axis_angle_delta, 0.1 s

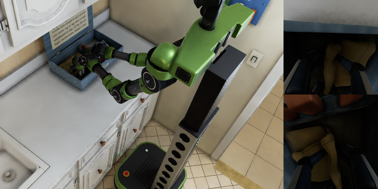R 715 -29 44, 17 -1 -98, -98 6 -17, 4, tips 0 -10 143, 12 11 146, -12 12 146. L 713 87 44, 17 0 -98, 98 0 17, 6, tips 0 11 144, 12 -12 146, -12 -12 146. Base. Camera -265 1050 1539, 28 -58 -77, -79 -59 15

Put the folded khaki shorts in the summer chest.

right position: -0.4 0.0 -0.1; rotation: 0.20 0.95 -0.24 2.1; gripper: 2.0; thumb: 0.0 -1.4 0.2; index: 0.0 1.1 0.1; middle: 0.0 1.0 0.1
left position: -0.3 0.0 -0.1; rotation: 0.20 0.98 0.00 2.1; gripper: 2.1; thumb: 0.0 1.2 0.2; index: 0.0 -1.1 0.1; middle: 0.0 -1.0 0.1
base: 0.0 0.0 0.0
